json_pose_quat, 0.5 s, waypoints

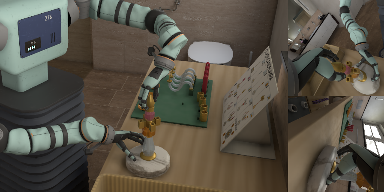R 469 35 36, 80 14 -59, -11 99 8, 79, tips 3 -6 103, 13 87 104, 3 85 105. L 504 39 239, -1 0 -100, 1 100 0, 43, tips 12 -12 104, 20 -67 105, 5 -67 105. Base. Camera 1036 -834 818, -47 74 -48, 84 55 2
{"right": {"position": [0.469, 0.035, 0.036], "rotation": [0.451, -0.034, 0.890, 0.060], "gripper": 0.079, "thumb": [0.003, -0.006, 0.103], "index": [0.013, 0.087, 0.104], "middle": [0.003, 0.085, 0.105]}, "left": {"position": [0.504, 0.039, 0.239], "rotation": [0.003, -0.007, -1.000, -0.002], "gripper": 0.043, "thumb": [0.012, -0.012, 0.104], "index": [0.020, -0.067, 0.105], "middle": [0.005, -0.067, 0.105]}, "base": [0.000, 0.000, 0.000]}

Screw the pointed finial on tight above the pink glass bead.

{"right": {"position": [0.469, 0.034, 0.030], "rotation": [0.448, -0.032, 0.892, 0.054], "gripper": 0.078, "thumb": [0.013, -0.006, 0.105], "index": [0.018, 0.085, 0.105], "middle": [0.003, 0.084, 0.105]}, "left": {"position": [0.505, 0.038, 0.239], "rotation": [0.005, 0.362, -0.932, 0.001], "gripper": 0.029, "thumb": [0.012, -0.019, 0.104], "index": [0.020, -0.060, 0.105], "middle": [0.005, -0.059, 0.105]}}
